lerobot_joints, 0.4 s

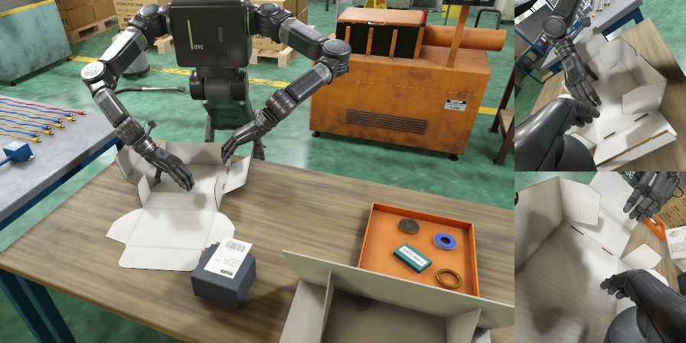R joints 66 27 -83 69 102 -49 -55, 520 -54 14, 3 4 -100, 13 99 5, 96, tips 15 -15 121, 21 106 124, 4 106 125, -12 106 122, -28 104 102. L joints 74 49 -84 85 115 -57 -61, 486 180 104, 1 -7 -100, -10 99 -7, 96, tips 15 12 123, 21 -106 124, 4 -106 125, -12 -107 122, -28 -104 103. Torso joints 304. Base. Camera 1490 363 778, -80 -11 -59, -11 99 -4
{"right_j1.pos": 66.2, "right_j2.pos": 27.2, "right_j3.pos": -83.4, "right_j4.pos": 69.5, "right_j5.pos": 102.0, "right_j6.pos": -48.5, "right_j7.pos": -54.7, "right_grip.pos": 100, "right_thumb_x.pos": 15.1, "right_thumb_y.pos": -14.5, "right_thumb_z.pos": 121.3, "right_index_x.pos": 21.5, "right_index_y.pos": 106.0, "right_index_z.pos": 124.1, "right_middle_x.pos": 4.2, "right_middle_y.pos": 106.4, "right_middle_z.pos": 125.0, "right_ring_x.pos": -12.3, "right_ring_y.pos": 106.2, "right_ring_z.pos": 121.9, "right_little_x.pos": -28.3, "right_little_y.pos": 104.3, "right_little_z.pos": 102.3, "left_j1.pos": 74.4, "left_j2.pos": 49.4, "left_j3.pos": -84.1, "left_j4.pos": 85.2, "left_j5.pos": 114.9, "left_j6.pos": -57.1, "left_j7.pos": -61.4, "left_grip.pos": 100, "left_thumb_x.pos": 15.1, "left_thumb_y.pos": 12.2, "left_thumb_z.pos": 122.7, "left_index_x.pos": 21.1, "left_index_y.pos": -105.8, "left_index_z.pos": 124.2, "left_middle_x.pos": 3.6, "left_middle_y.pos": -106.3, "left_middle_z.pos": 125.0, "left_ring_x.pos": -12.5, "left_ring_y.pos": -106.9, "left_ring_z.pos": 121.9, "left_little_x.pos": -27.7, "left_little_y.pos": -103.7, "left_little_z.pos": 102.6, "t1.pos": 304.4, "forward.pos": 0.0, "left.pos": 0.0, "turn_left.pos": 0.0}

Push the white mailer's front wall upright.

{"right_j1.pos": 65.7, "right_j2.pos": 25.9, "right_j3.pos": -84.8, "right_j4.pos": 67.2, "right_j5.pos": 101.2, "right_j6.pos": -49.4, "right_j7.pos": -55.0, "right_grip.pos": 94, "right_thumb_x.pos": 12.6, "right_thumb_y.pos": -8.0, "right_thumb_z.pos": 122.8, "right_index_x.pos": 21.5, "right_index_y.pos": 105.9, "right_index_z.pos": 124.5, "right_middle_x.pos": 4.8, "right_middle_y.pos": 88.5, "right_middle_z.pos": 128.3, "right_ring_x.pos": -12.3, "right_ring_y.pos": 106.4, "right_ring_z.pos": 121.9, "right_little_x.pos": -27.9, "right_little_y.pos": 103.9, "right_little_z.pos": 102.6, "left_j1.pos": 77.9, "left_j2.pos": 50.3, "left_j3.pos": -82.6, "left_j4.pos": 87.4, "left_j5.pos": 114.9, "left_j6.pos": -60.5, "left_j7.pos": -56.9, "left_grip.pos": 99, "left_thumb_x.pos": 15.1, "left_thumb_y.pos": 12.7, "left_thumb_z.pos": 123.5, "left_index_x.pos": 21.2, "left_index_y.pos": -106.0, "left_index_z.pos": 124.1, "left_middle_x.pos": 3.5, "left_middle_y.pos": -106.5, "left_middle_z.pos": 125.0, "left_ring_x.pos": -12.4, "left_ring_y.pos": -107.1, "left_ring_z.pos": 121.9, "left_little_x.pos": -27.7, "left_little_y.pos": -104.6, "left_little_z.pos": 102.4, "t1.pos": 303.7, "forward.pos": 0.0, "left.pos": -0.1, "turn_left.pos": 0.0}
